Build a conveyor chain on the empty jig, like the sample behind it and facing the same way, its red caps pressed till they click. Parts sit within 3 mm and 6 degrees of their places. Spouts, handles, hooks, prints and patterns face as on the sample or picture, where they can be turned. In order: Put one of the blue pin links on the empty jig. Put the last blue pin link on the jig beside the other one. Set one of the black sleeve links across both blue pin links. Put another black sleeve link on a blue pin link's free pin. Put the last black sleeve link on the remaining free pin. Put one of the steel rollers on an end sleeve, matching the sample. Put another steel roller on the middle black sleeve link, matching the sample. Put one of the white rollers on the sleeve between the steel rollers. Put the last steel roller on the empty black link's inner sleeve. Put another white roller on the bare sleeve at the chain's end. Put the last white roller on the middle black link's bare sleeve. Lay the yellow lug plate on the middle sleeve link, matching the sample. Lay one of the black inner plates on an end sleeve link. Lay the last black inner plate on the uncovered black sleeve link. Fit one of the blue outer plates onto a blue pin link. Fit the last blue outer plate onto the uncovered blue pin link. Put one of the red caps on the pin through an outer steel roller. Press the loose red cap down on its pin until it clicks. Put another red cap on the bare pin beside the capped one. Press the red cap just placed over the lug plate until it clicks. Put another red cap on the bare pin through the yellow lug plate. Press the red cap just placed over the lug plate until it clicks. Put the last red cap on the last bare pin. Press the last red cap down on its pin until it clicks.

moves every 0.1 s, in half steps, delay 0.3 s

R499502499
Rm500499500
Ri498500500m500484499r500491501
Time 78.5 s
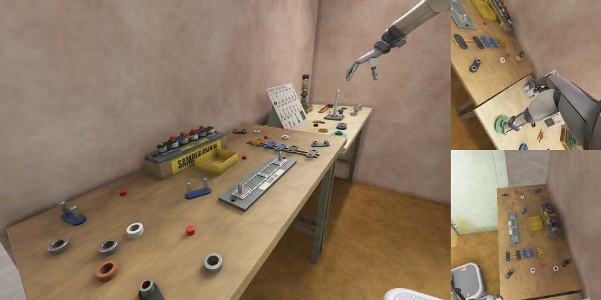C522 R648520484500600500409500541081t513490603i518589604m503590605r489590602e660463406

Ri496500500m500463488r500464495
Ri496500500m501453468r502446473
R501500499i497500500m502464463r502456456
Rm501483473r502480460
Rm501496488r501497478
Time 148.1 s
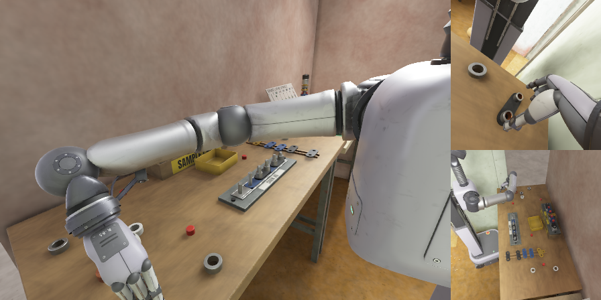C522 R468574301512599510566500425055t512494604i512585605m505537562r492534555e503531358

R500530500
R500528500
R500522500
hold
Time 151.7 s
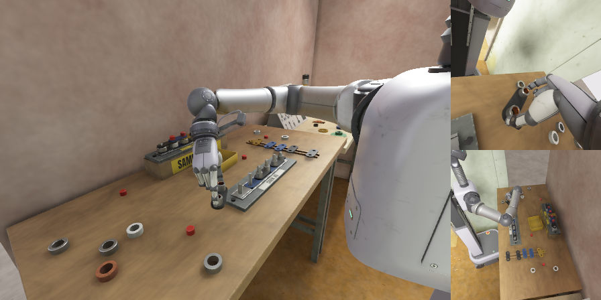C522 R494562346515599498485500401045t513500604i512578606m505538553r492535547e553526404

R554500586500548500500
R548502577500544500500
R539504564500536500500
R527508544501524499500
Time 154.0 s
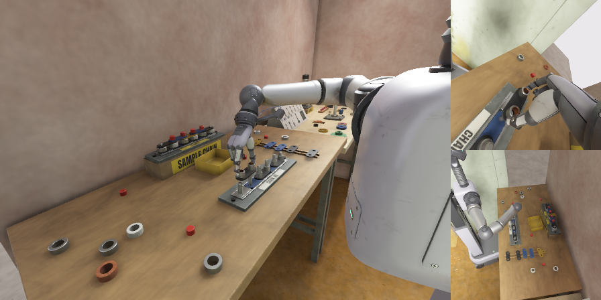C522 R511564374513599490437500422045t512500605i512578606m505538553r492536547e591522403

R499514499
R499514499t502510501
R499514499
R499514499
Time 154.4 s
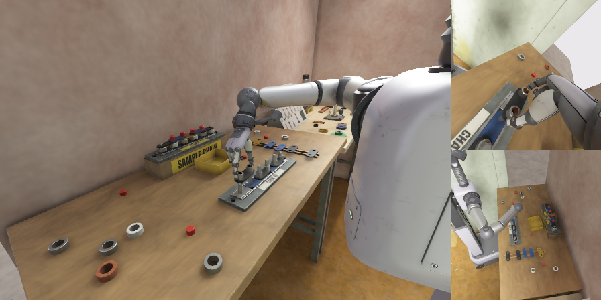C522 R510566374514598489438500421045t512500605i512578606m505538553r492536547e589522403

R501514499
R501514499
R500514497
R499514499
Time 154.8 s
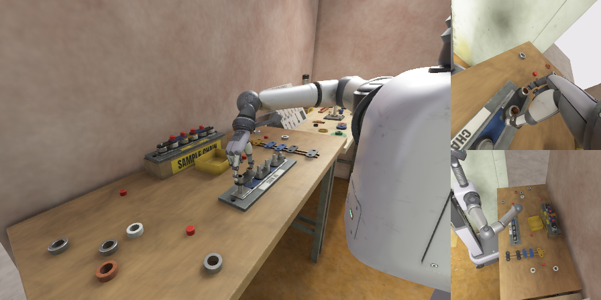C522 R510568374514598489438500421045t513500605i512577606m505538553r492536547e589523403

R499514499
R499516499
R500516497t499510500
R500514497
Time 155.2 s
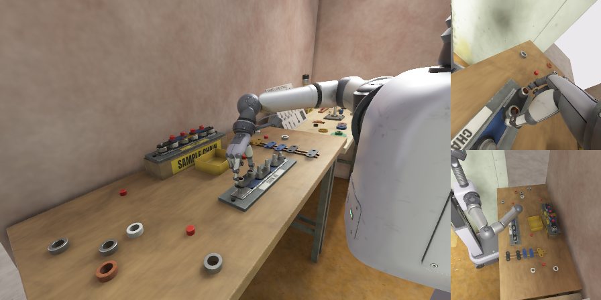C522 R510570374514598489438500421045t513500605i512577606m505538553r492536547e589523403

R500514497
R500514497
R500514497
R500514497
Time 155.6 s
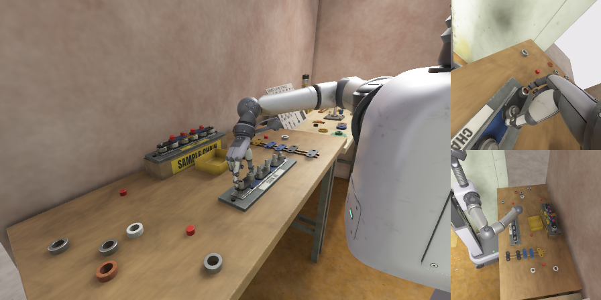C522 R510572374514599489438500421045t512500605i512577606m505538553r492536547e589523403

R500514497
R500514497
R500512497
R500510497t502510501
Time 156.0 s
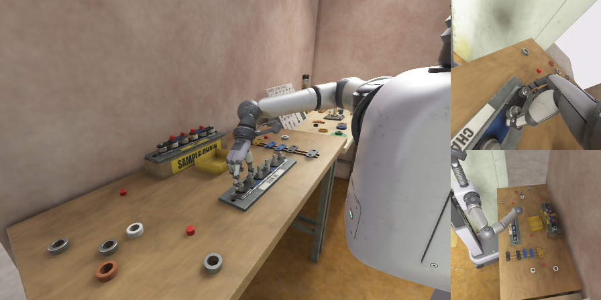C522 R510575374514598489438500421045t512500604i512577606m505538553r492536547e589523403

hold
hold
R500502497t501510501i501493501
Rt500504500i500497500
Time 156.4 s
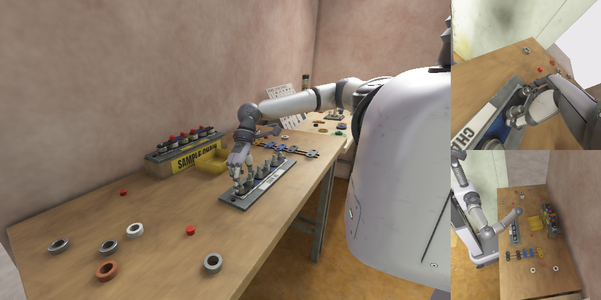C522 R510576374514598489438500421045t512500604i512577606m505538553r492536547e589523403

R500500497t500499500i500501500
R499498499t500498500i500502500
R499486499t500497500i500503500
R499470499t501503501i501500500m500499510r500498508
R499448499t501509501i501494501m500499508r500498507
R497436497t501513501i501490501m500499504r500499503
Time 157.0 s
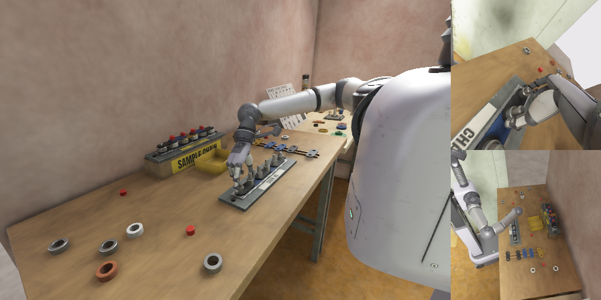C522 R510576374514598489438500421049t512497604i512579606m505538553r492536547e589524403

R487444493500504500500t500501499i500500499m500500503r500500503
R470464486501510501500t500496499i500495499
R440484474503518503500t500499499i500503499
R412494462503526503500t500508500i500496500m500500499r500500499
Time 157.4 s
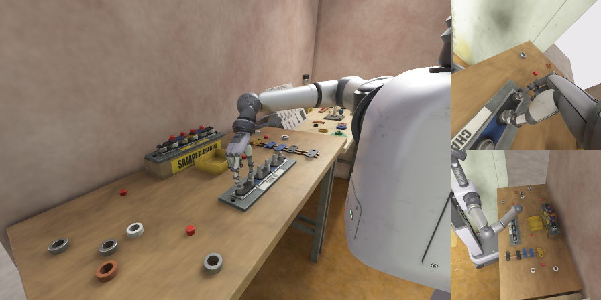C522 R509568374513599489438500421037t513505605i513573607m505537560r492534553e589523403

R391500453504532504500t500506500i500496500m499500500r500500501
R379502448504536504500t500505500i500496500r500500501
R375502447504538504500t500501500i500500499m500500501r500500501
R373502446504538504500t500506500i500496500m500500499r500500499
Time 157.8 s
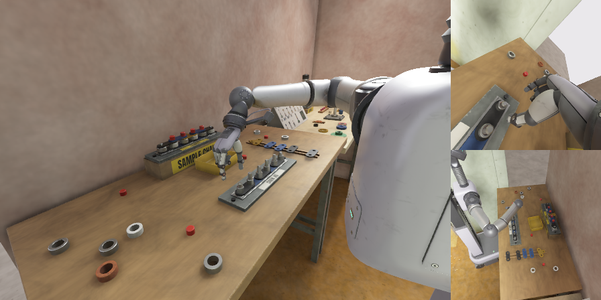C522 R499564370512599489430501428035t513506604i513572606m505537562r492534555e583522405

R373502446506538505500t500502500i500498500m501500500r500500499
R372502444506538505500t500503500i500495500
R372502444506540505500t500499500i500501500m500500501
R372502444506540505500i500501500r500500501
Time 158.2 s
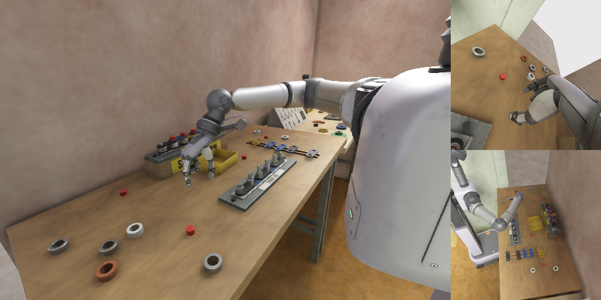C522 R479564361508599490417501445029t513511604i513568605m505536562r492534555e565522406

R373502446507540504500
R373502446507538504500
R373502446507538504500
R372502447507538504500
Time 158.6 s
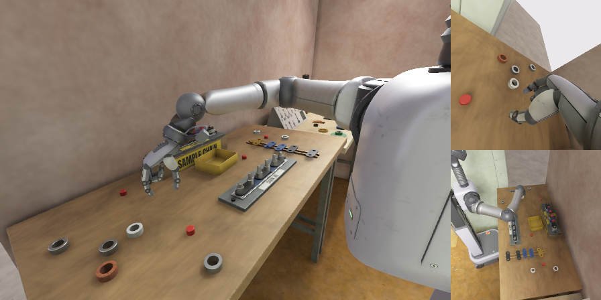C522 R457564352504600492407501464029t513511604i513568605m505536562r492534555e545520402

R372502447507540501500e387542407
R372504447507540501500e392546392
R375516447506540500500e399538377
R381528450507538501500e411518361
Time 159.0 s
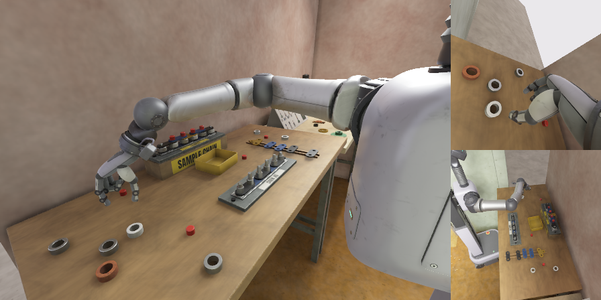C522 R436564343501600495401500485029t513511604i513568605m505536563r492534556e525517391

R402544456507530501500
R425558466507524501500
R454556482504514501500
R477544492
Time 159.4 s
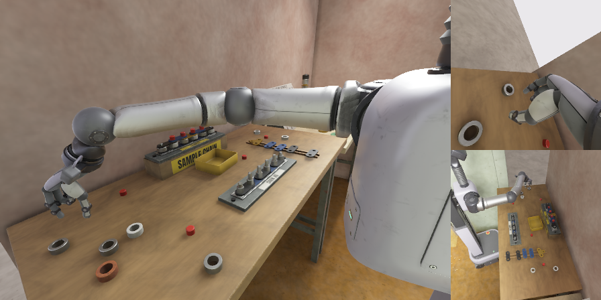C522 R416567334501600498400501507029t513510604i513568605m505536563r492534556e508522371

R493526499
hold
hold
hold
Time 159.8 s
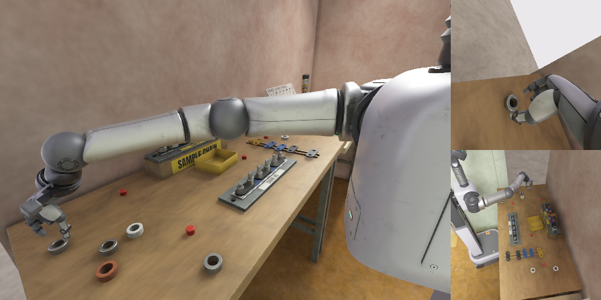C522 R408574331501600500401500515029t513510604i513568605m505536563r492534556e501526356

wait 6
R501502501
hold
hold
hold
R500506500
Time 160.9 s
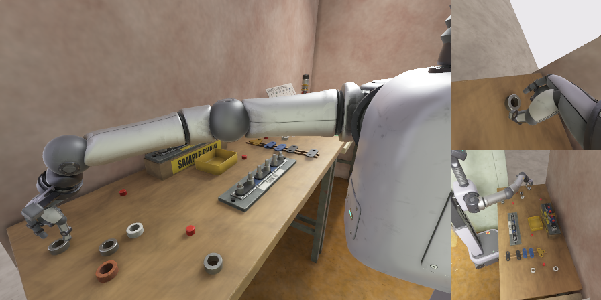C522 R408575331500600501401500515029t513510604i513568605m505536563r492534556e501527355

R499510499
R497518500
R497522500
R497526500
R499526499
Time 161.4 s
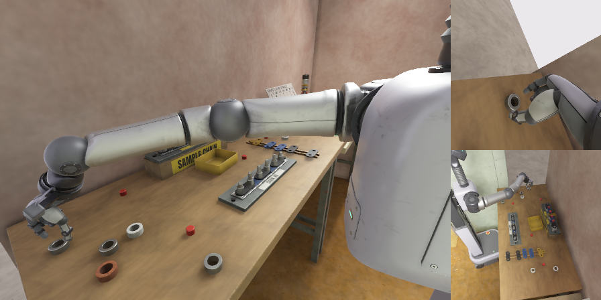C522 R408576331500600501401500515029t513510604i513568605m505536563r492534556e501527355

R500522500
R501518499t500504500i500496500
Rt500505500i500495500
R500508500t500505500i500495500
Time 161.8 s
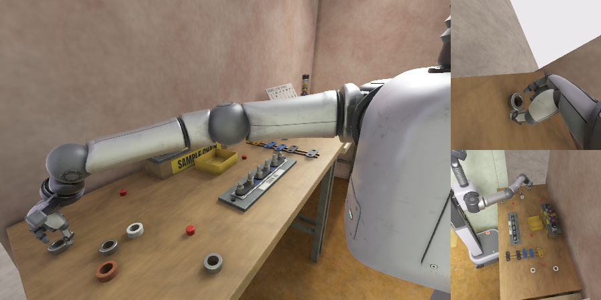C522 R407580331500600500401500515029t513510604i513568605m505536563r492534556e501529354

Rt500504500i500495500
Rt500504500i500495500
Rt500504500i500495500
Rt500504500i500499500
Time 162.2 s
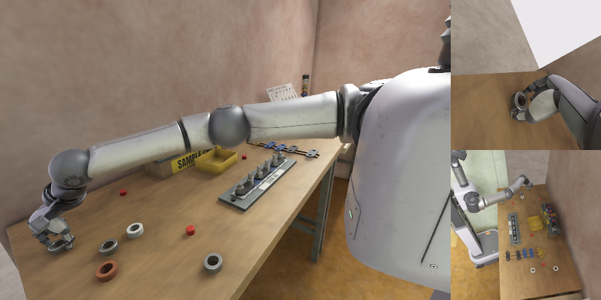C522 R407582331500600500401500515023t513514604i513564605m505536563r492534556e501530354

Rt500504499i500495499m500500499r500500499
Rt500509498i501490498m500500498r500500497
Rt501513497i502485496m500500497
Rt501513497m500500497
R501496499t501514497i502485496m500500497r500500498
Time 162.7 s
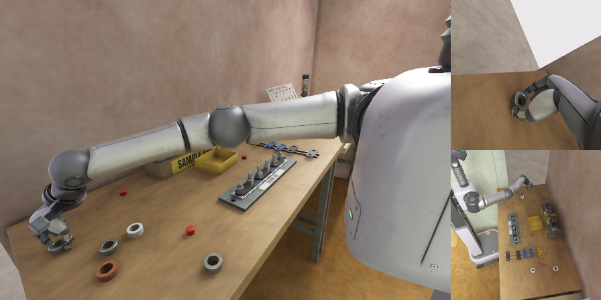C522 R407582331500600500401500515018t513518605i513560605m505536562r492534555e501530353

R501486499t501515497m500500497r500500498
R501468499r500500498
R500446500m500500497r500500498e499476507
R501430499e502470510
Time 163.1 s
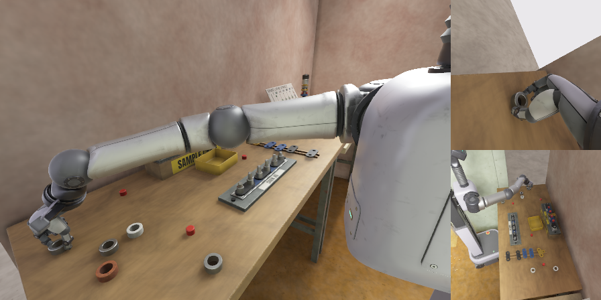C522 R407582331500600501401500515017t513518604i513559605m505537558r492534552e501530353

R501424499m500500498r500500498e502470507
R501434499m500500498r500500498e499470504
R500456500
R500478500
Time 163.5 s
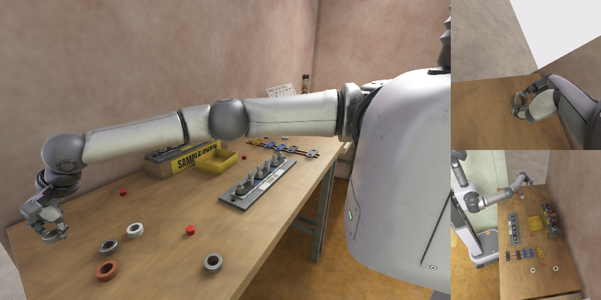C522 R407573331500600500401500515017t513518604i513559605m505537555r492534550e501526355

Rm500501499r500501499
hold
hold
hold
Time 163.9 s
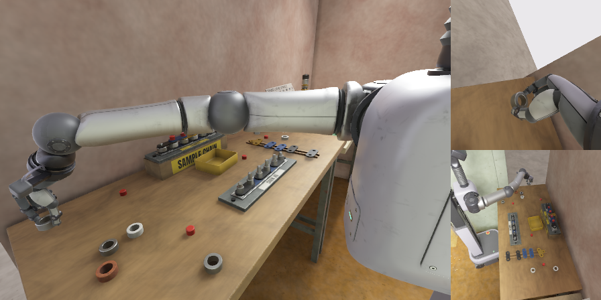C522 R407566331500600501401500515017t513518604i513559605m505537554r492534548e501523355

Rr500501499 B496501500
B484504500
B469508500
B457512499
B451513499
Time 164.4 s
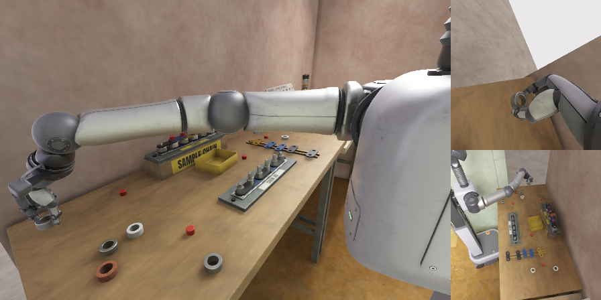C522 R407566331500600500401500515017t513518604i513559605m505538553r492535547e501522355

B453513500
B462510500
B476506500
hold
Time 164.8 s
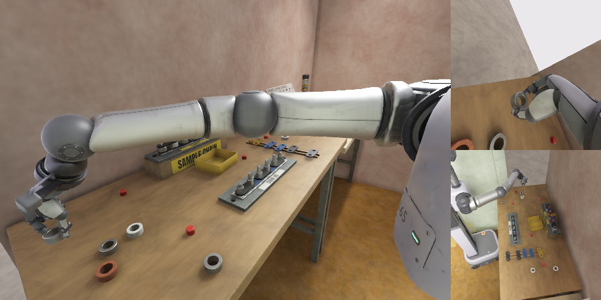C522 R421565320500600501401500515017t513518604i513559605m505538553r492536547e515522344

hold
hold
hold
Rt502515497i501486497
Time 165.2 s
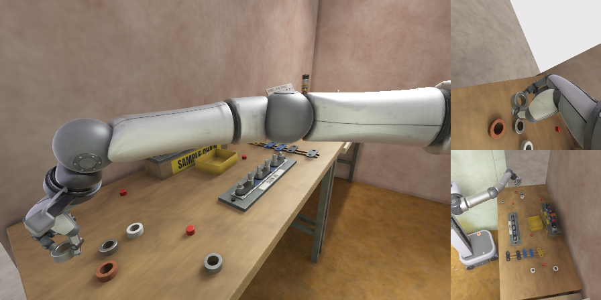C522 R431565312500600501401500515017t513518604i513559605m505538553r492536547e524522336

hold
hold
hold
R507500504
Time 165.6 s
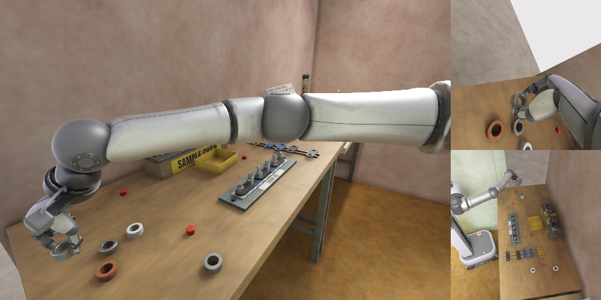C522 R430565313500600501401500515017t513518604i513559605m505538553r492536547e524522337

R517500511500502500500
R538500527500504500500
R560502542500506500500
R581502556500508500500e552496608
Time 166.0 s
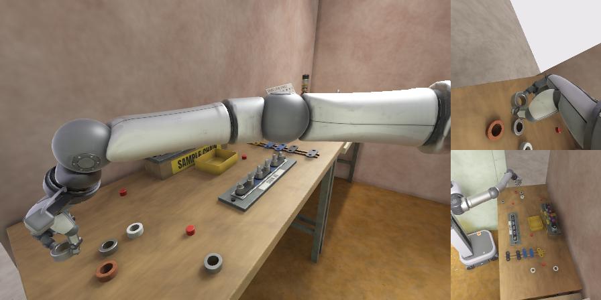C522 R430565313500600500401500515017t514519605i512559605m505538553r492536547e524522337

R596500567500510500500
R605500572499510499500
R608500575499510499500
R609502576500510500500e592496595
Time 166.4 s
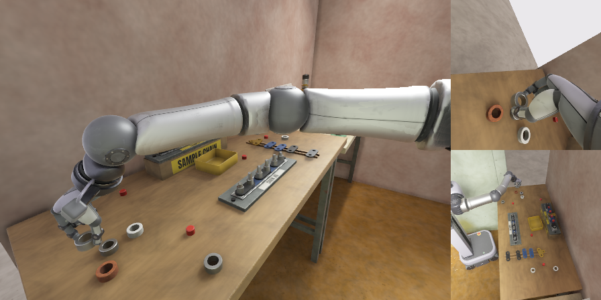C522 R438566319500600501402500518017t514519605i512559605m505538553r492536547e529521350

R609502576500510500500e595502585
R609502576500510500500
R608500575499510499500t500514496
R608500575500510497500
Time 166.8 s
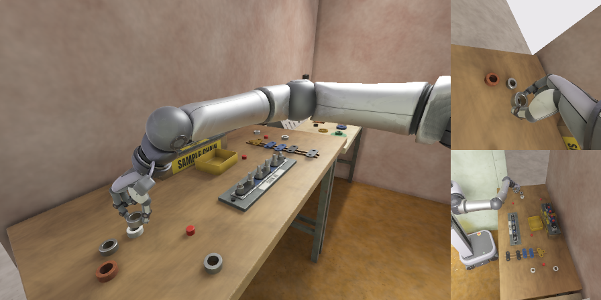C522 R455565332500600500403500524017t514519605i512559605m505538553r492536547e542520368

R608502575500510497500
R608502575501510499500e618504543
R608502575500512500500e623508535
R608502575500512500500
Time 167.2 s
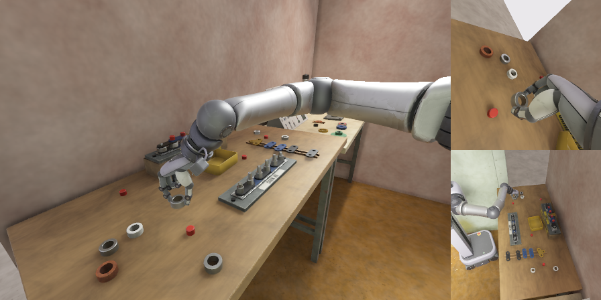C522 R473565345499600500404499529017t513519604i512559605m505538553r492536547e559520380

R603500574499510499500
R592500566499508499500
R579502553500508497500
R555502537
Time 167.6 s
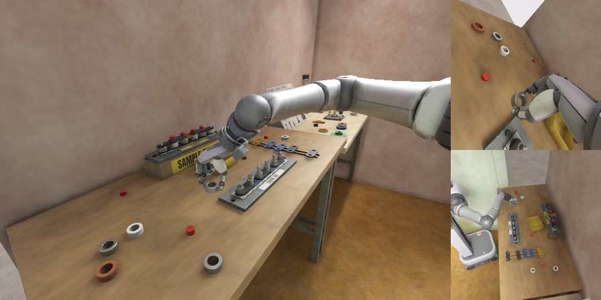C522 R491566358499600500407499536017t513519604i512559605m505538553r492536547e580521387

R533502523501504499500
hold
hold
hold
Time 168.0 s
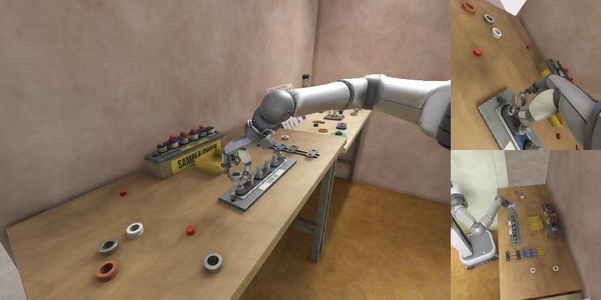C522 R505565368500600500408500540017t513519604i512559605m505538553r492536547e597521388

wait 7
R499500499
hold
Rt500513497i503485496
hold
hold
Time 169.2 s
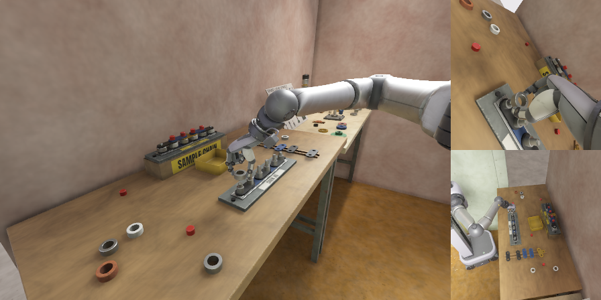C522 R507565369500600500409500541017t513519604i512559605m505538553r492536547e599521387

R499504499
R497506497
R497510497
R499512499
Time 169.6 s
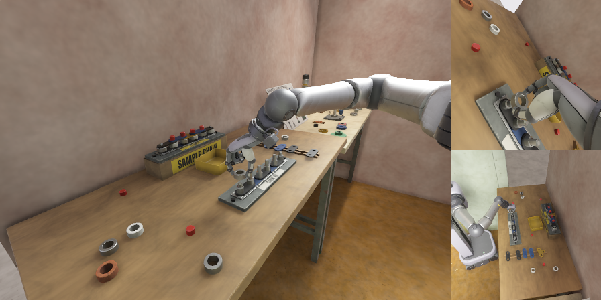C522 R507565369500600500409500541017t512518604i513559605m505538553r492536547e599521387

R501514499
R501514499
R501514499
R499514499
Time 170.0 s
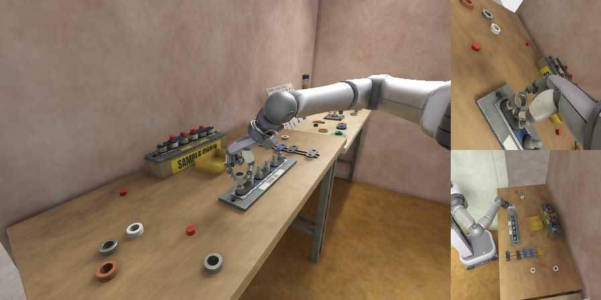C522 R506567369500600500409500540017t512518604i513559605m505538553r492536547e598522387

R499514499t502514497
R499514499
R500514497
R501514499
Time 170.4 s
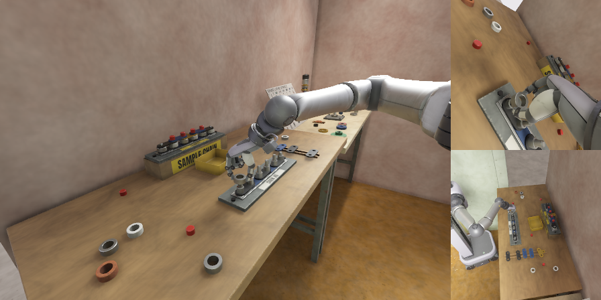C522 R506569369500600500409500541017t512518604i513559605m505538553r492536547e598522387

R501514499
R500514500
R499514499
R499514499
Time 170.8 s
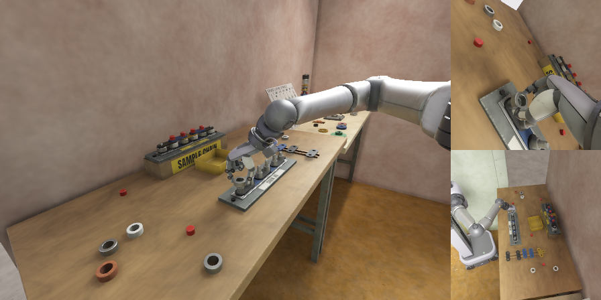C522 R506571369500600500409500541017t512518604i513559605m505538553r492536547e598522387

R500514497
R501514499
R501514499t503514497
R499514499
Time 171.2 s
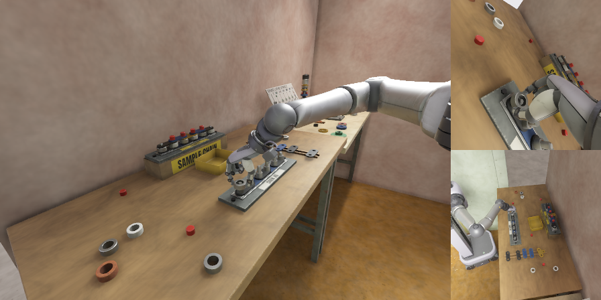C522 R506573369500600500409500540017t512518604i513559605m505538553r492536547e598523387

R499514499
R499514499
R500512497
hold
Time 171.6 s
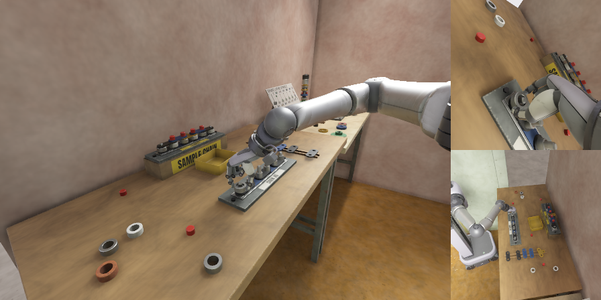C522 R506575369500600500409500541017t513518604i513559605m505538553r492536547e598523387

hold
hold
Rt501507499i500493499
Rt501500500i500499500
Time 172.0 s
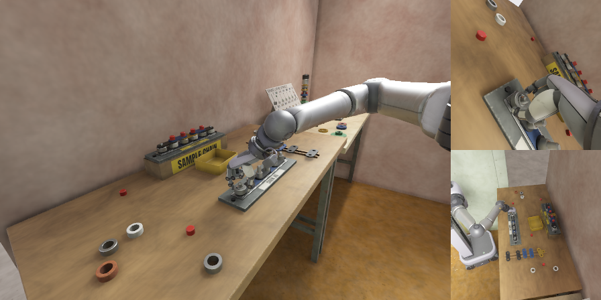C522 R506577369500600500409500541017t513518604i513559605m505538553r492536547e598524387

R499500499t500498500i500501500
R500498500t500497500i501502500
R500486500t500496500i500503500
R499474499t500501500i501500500
R491462495t500496500i500506500m500499503r500499502
R480458487t500496500m500499506r500498505
R454468474i499505500m500499506r500498506
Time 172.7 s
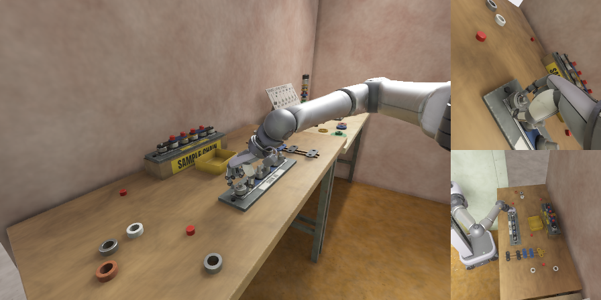C522 R506575369500600500409500540023t513514604i513562606m505538553r492536547e598523387

R429482459m500500505r500499505e415500503
R406494446m500500504r500500504
R393500439
R386500435
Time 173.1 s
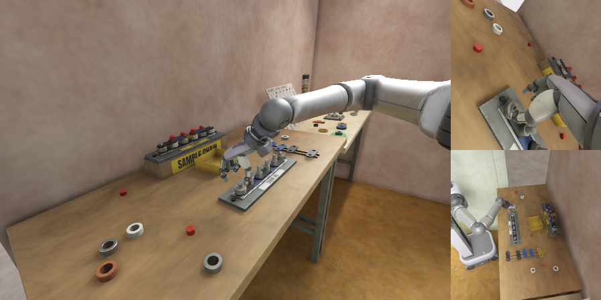C522 R502569367500600500409500541028t513511604i513567606m505536559r492534552e595522388

R384502434r500500501
R384502434
R386502435e380504447
R386500435500500503500
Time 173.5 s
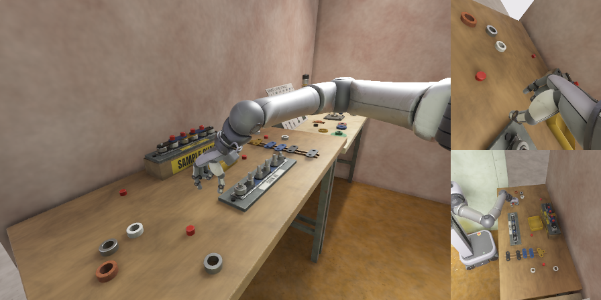C522 R484569357501600500409501541029t513511604i513568606m505536562r492534555e575522386

R387502434
R387500434
R387502434
R387502437e408506402
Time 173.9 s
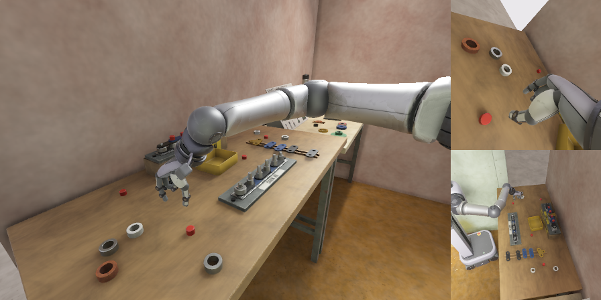C522 R465569346501600500409501541029t513511604i513568606m505536562r492534555e554522377

R393504439e417510396
R413518450e431518404
R435530462
R461536477
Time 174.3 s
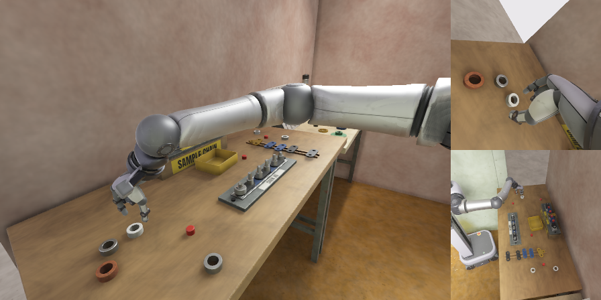C522 R446569335500600500409500541029t513511604i513568606m505536562r492534555e537522363

R481530491
R494520497
hold
hold
